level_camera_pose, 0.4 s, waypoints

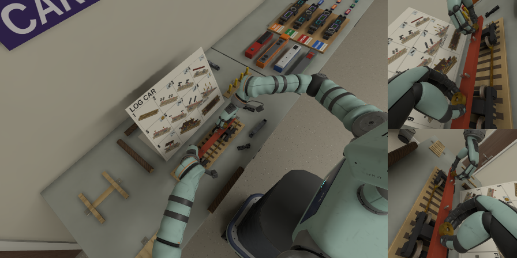R 100 777 458, -7 100 -4, -85 -8 -52, 17, tips 10 24 104, 19 54 105, 5 53 104. L -32 777 308, -1 100 8, 6 8 -100, 17, tips 13 -25 104, 20 -55 105, 5 -53 105. Base. Camera 1711, -4 87 49, 100 4 0
R525694364493600496415492448017t500500500i500500500m500500500 L492694327499600508506508400017t500500500i500500500m500500500 B500500500

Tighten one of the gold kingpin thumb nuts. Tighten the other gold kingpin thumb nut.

R525695364492600501403492523002t505514496i500496498m500497499 L492695327505600507437509423002t501489497i500506498m500504499
